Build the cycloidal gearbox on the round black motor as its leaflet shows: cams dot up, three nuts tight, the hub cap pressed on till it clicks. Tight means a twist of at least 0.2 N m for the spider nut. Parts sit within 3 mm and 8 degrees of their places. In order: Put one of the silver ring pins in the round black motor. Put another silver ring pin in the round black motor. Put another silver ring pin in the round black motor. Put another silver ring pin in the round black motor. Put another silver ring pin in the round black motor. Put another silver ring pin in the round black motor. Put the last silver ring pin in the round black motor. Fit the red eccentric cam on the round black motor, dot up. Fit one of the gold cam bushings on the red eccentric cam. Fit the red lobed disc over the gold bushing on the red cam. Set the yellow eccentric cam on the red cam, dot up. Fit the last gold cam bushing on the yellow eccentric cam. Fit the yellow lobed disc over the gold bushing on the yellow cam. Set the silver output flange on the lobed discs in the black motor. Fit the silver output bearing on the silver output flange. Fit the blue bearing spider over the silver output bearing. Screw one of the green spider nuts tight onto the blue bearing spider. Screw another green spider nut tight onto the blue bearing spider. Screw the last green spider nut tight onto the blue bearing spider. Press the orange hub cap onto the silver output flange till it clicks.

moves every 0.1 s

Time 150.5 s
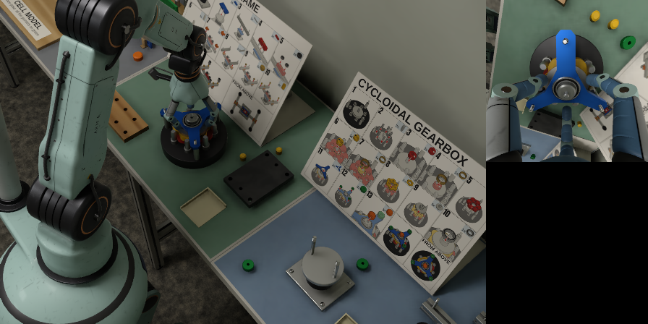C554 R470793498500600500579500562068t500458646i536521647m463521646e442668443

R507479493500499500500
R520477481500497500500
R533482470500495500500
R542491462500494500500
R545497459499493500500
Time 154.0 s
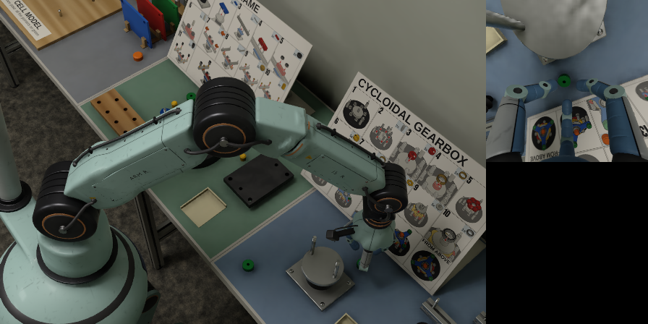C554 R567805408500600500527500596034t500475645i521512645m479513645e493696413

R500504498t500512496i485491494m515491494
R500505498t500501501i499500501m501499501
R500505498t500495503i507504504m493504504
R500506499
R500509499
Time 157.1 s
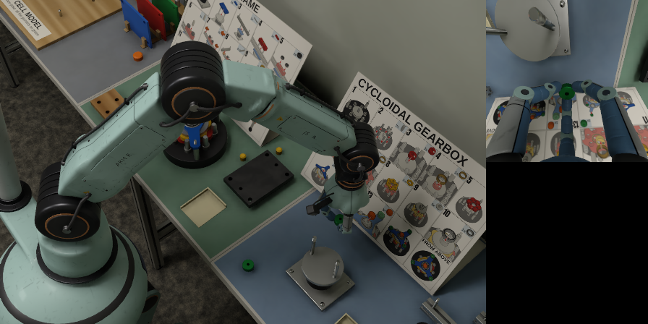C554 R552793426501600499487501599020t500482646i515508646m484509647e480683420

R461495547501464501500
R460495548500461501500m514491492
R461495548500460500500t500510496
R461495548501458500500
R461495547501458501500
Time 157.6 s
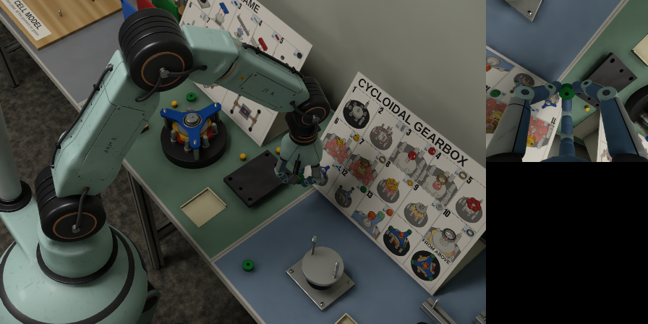C554 R531790452501600500423501563020t500482646i515508646m484509647e466674430

R462495546500458501500
R462494547500457501500
R461494548501457501500
R461495548501459501500
R462495547501461501500
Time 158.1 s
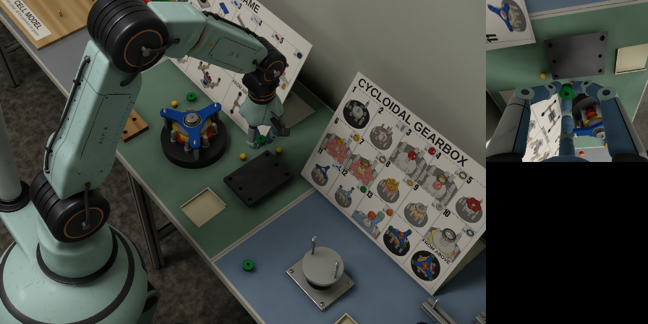C554 R510787478501600499401501490020t500482646i515508646m484509647e455670436

R462495548501462501500
R462495548501464501500
R463495546500468501500
R466496543500473501500
R471498537501479501500
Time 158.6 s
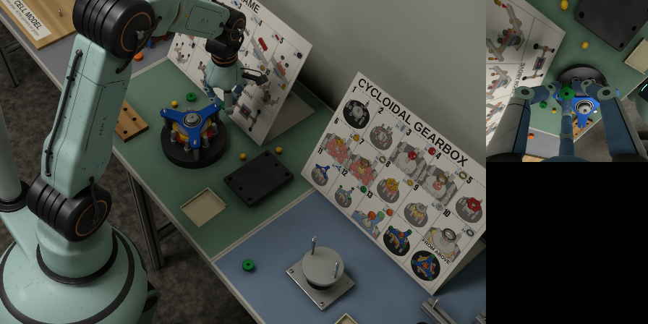C554 R490785502501600499424500435020t500482646i515508646m484509647e448671444

R478500528501486501500
R485504518501493501500
R493505510
R498502504501500500500
hold
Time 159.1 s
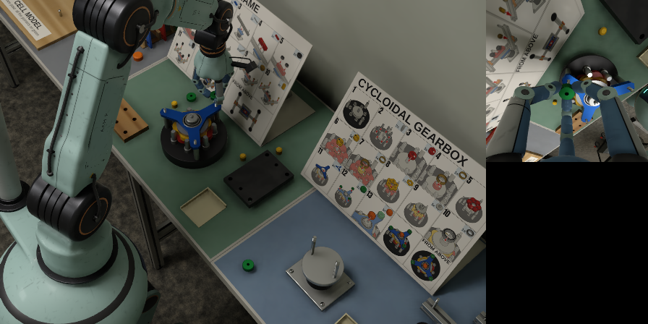C554 R484786509500600500430500428020t500482646i515508646m484509647e447672448

hold
hold
R501504498
R501507497
R501508498
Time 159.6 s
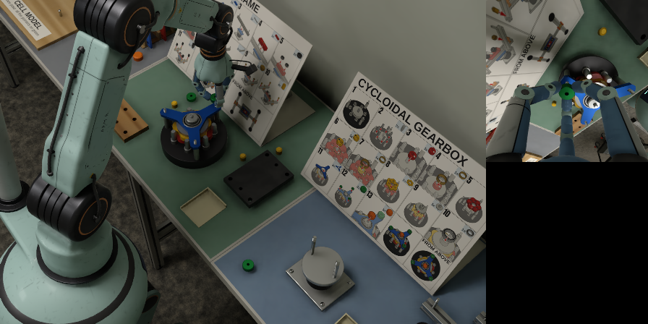C554 R484788509500600500430500428020t500482646i515508646m484509647e448672449

R500507500
R500508500t500511495i488494494
R500508500
R500505500
hold
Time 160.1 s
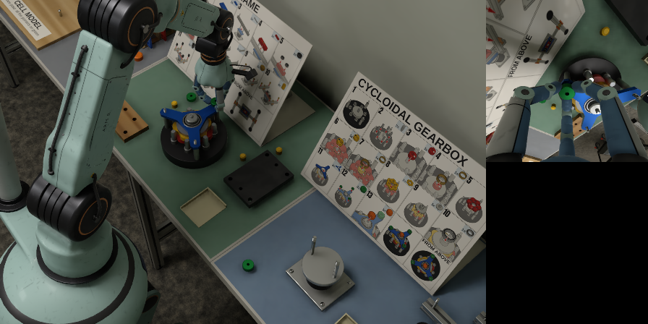C554 R484791509500600500430500428020t500482646i515508646m484509647e449674450

hold
R500501500499523500500t500512495i486492493m516490491
R500501500499546500500t500512494i485492492
R500501500500554500500m516489490
R500500500500555500500t500512494i484494492
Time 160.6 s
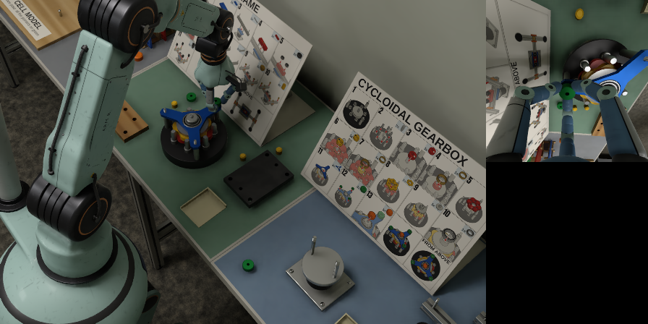C554 R484791509500600500401500483019t500483646i516507646m485510646e449674450

R500500500500556500500
R500501500500556500500
R500500500500556500500
R500500500499555500500
R500501500499555500500
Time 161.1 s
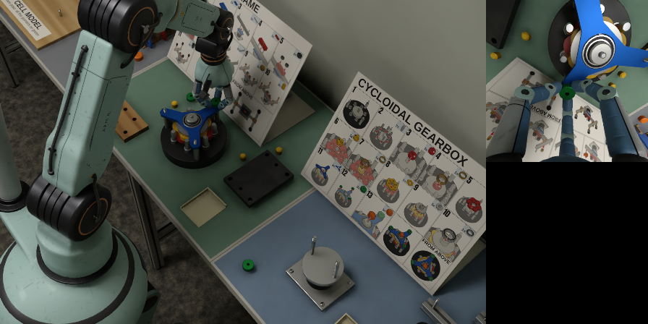C554 R484791509500600500436500577019t500483646i516507646m485510646e449674450

R500500500500556500500i483495492m515488490
R500500500500556500500
R500501500500556500500
R500501501500556500500
R500500500500555500500
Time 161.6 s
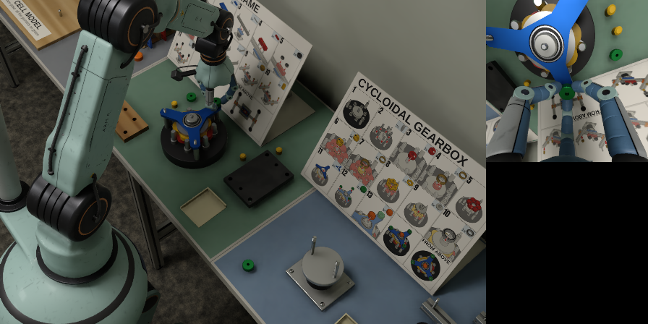C554 R484792509500600500533500594019t500482646i516508646m485509646e449674450

R501500500499555500500
R501500500499556500500
R501500500500555499500i483495492m515488491
R501500500500556499500
R500500500500556500500
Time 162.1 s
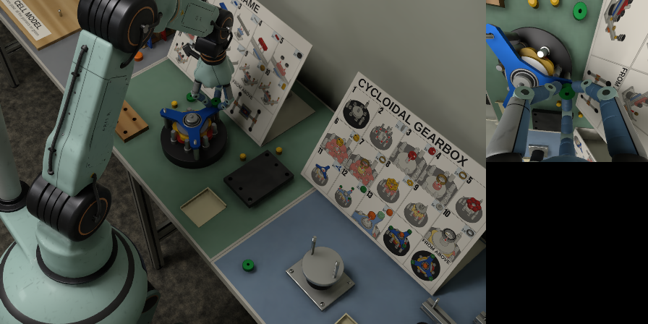C554 R484792509500600500598500519019t500482646i515508646m485509646e449674450

R501501500500556500500
R501501500500555500500
R500500499500556499500
R500500499500556499500
R500501500500554500500
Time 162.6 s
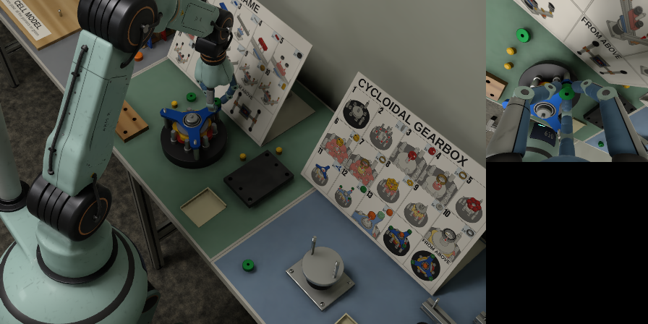C554 R484792509500600500566500425019t500482646i515508646m484509646e449674450

R500501500500555500500
R500500499499555500500
R500500500499555500500
R500501500500552500500
R500500500500533499500
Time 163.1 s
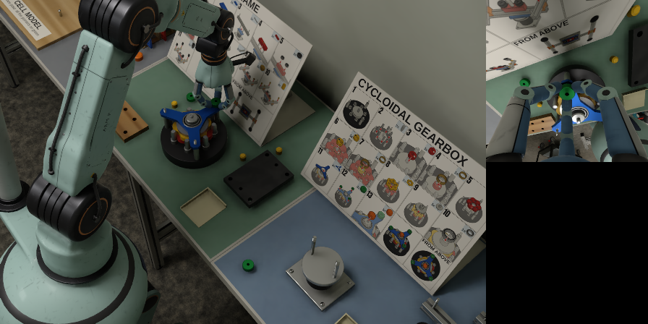C554 R485792509500600500475500403019t500482646i515508646m484509646e449674450

R500500500500512500500
R500501500500502500500
Rt500508497i489498496m511491494
Rt500509496i488497495m512490493
Rt500507497i490498496m510492495
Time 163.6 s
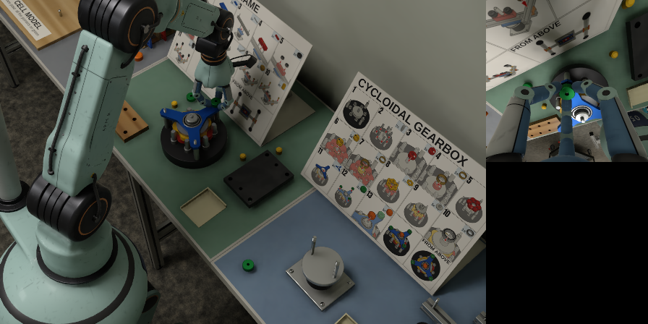C554 R485792509500600500471500404020t500482646i515509646m484508646e449674450

Rt500503499i497499499m504497499
Rt500499500i501500500m499501500
Rt500497500i503501500m498502500
Rt500495500i504502500m496502500
Rt500493500i506504500m494504500
Rt500496500i505503500m496503499
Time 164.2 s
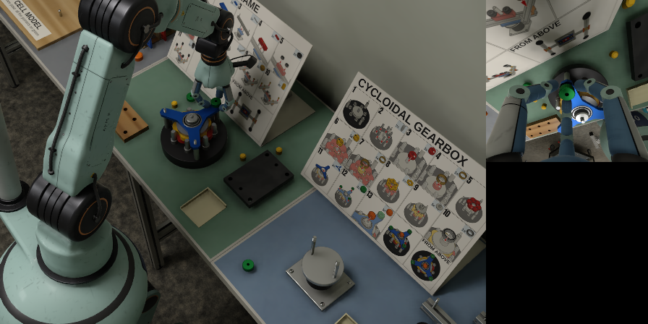C554 R485792509500600500471500404031t500476646i519511646m480511647e449674450

Ri503502500
R500499500500496500500
R500499500500477500500
R500500500500457500500
R500500500500447500500
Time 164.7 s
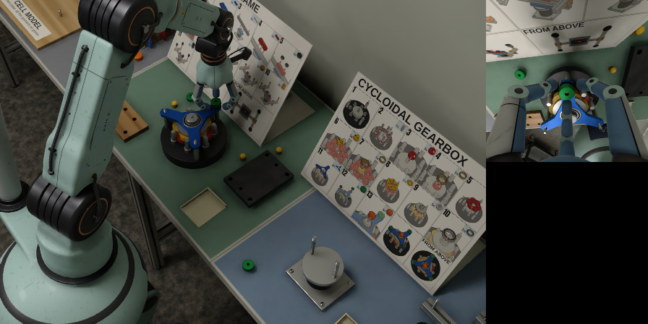C554 R485792509500600500504500400036t500475646i522513646m478513646e449674450

R500500500500444501500
R500500500500444501500
R500500500500444500500
R500500500501444500500
R500500500501446501500
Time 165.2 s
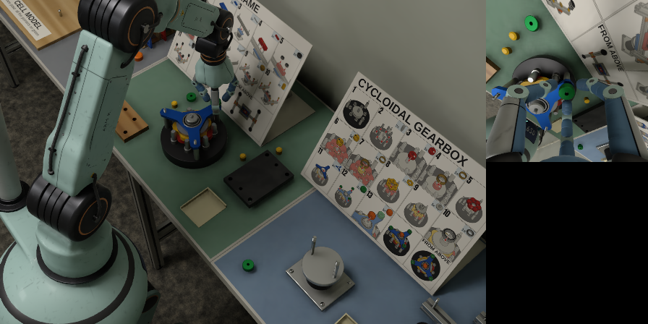C554 R484792509500600500593500462036t500475646i522513646m477513646e449674450

R500500500500445501500
R500500500500445500500
R500500500500445500500
R500500500500445500500
R500500500500445500500
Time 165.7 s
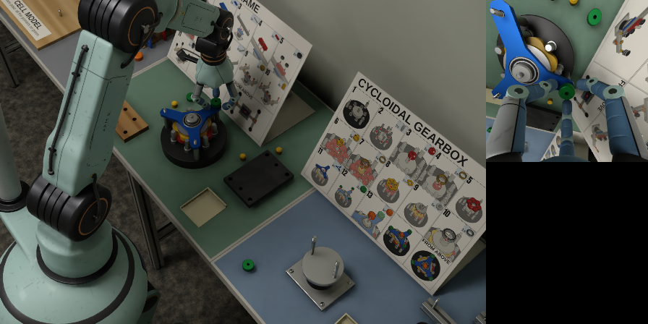C554 R484792509500600500580500560036t500475646i522513646m477513646e449674450

R500500500500445500500
R500500500500445501500
R500500500500445501500
R500500500500444500500
R500500500500445500500
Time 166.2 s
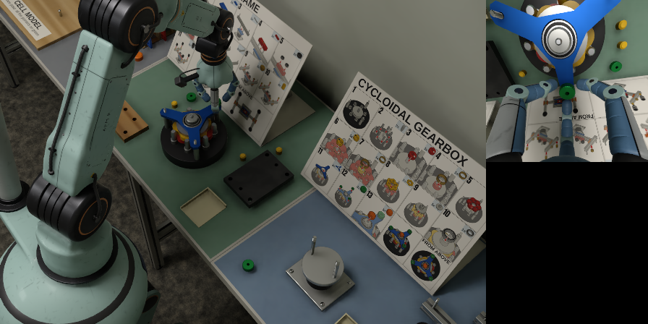C554 R484792509500600500490500599036t500475646i522513646m477513646e449674450

R500500500500444500500
R500500500500444500500
R500500500500445500500
R500500500500445501500
R500500500500444501500
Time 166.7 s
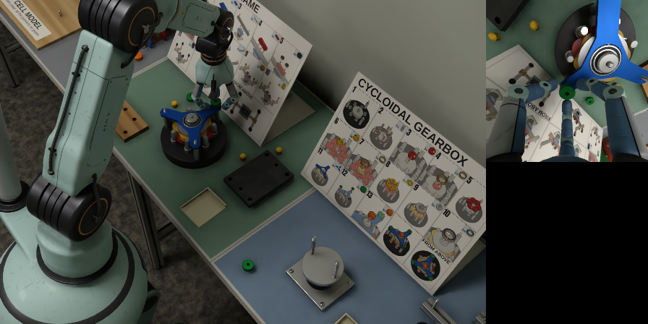C554 R484792509500600500414500550036t500475646i522513646m477513646e449674451

R500500500500445500500
R500500500501445500500
R500500500501445500500
R500500500500445500500
R500500500500448500500
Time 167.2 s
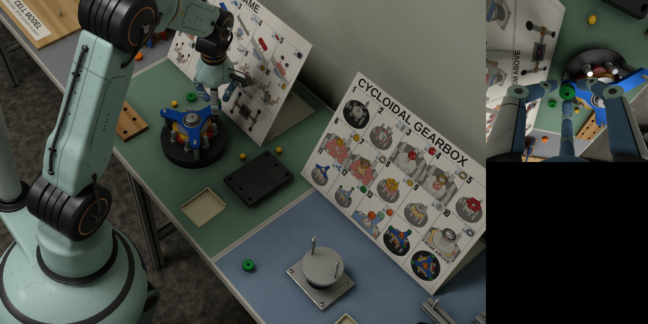C554 R484792509500600500418500443036t500475646i522513646m477513646e449674450

R500500500500467500500
R500500500500489500500
R500500500500498500500
hold
Rt500504500i496498500m503498500
hold
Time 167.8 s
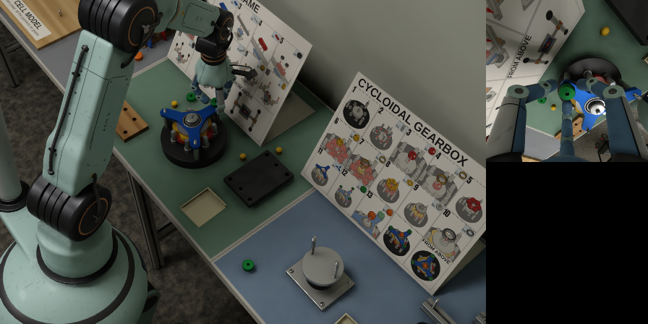C554 R485792509500600500430500429034t500475646i522513646m478513646e449674450

Rt500504500i496498500
Rt500504500i496498500m503498500
Rt500504500i496497500m503498500
Rt500504500i496497500m503498500
Rt500504501i500499500m503498501
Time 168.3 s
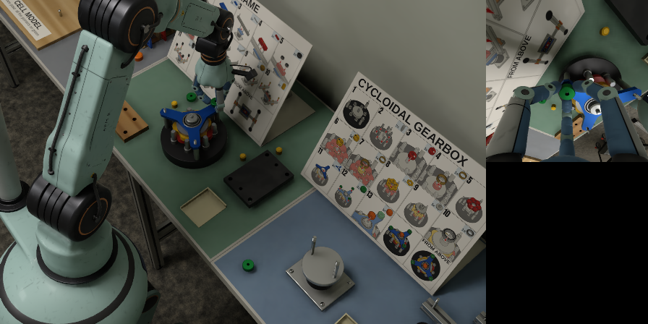C554 R485792509500600500430500429023t500482646i516510647m482510646e449674450

Rt500502499i496498498m503498499
Rt500506496i489494494m509495495
Rt500508495i487493493m511494493
R500500500500504500500i488493494m510494494
R500499500500523500500i489493495
R500498500500543500500m509495496
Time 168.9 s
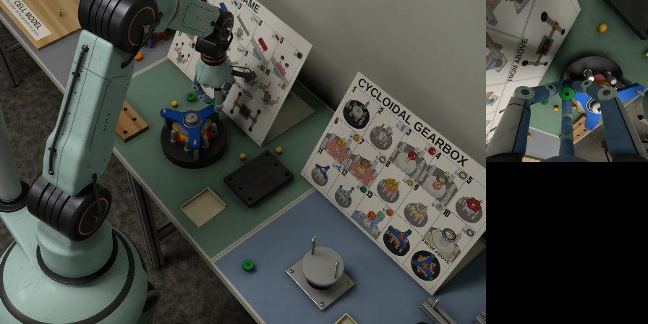C554 R484792509500600500421500439020t500483646i516509646m484509645e449674450

R500499500500554500500i488494494m510494495
R500499500500556500500t500509496i486493493m512493494
R500499500500555500500t500511495i484492491m513492493
R500499500500555500500m514491493
R500499500499556500500
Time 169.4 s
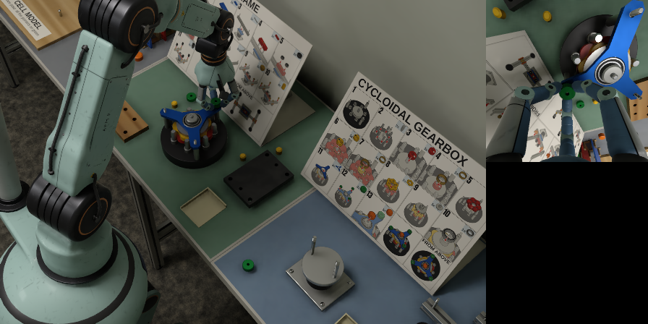C554 R484792509500600500407500536020t500483646i515508646m484509646e449674450

R500499500499556500500
R500499500500555499500
R500499500500556499500
R500499500500556500500
R500499500500555500500
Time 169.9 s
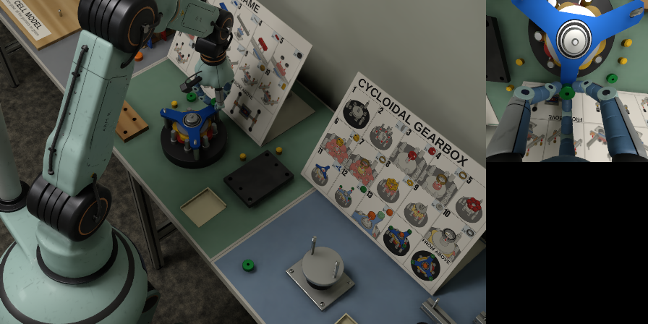C554 R484792509500600500484500599020t500483646i516508646m484509646e449674450

R500499500500555500500
R500499500500555500500
R500499500500555500500
R500499500500555500500
R500499500500555500500
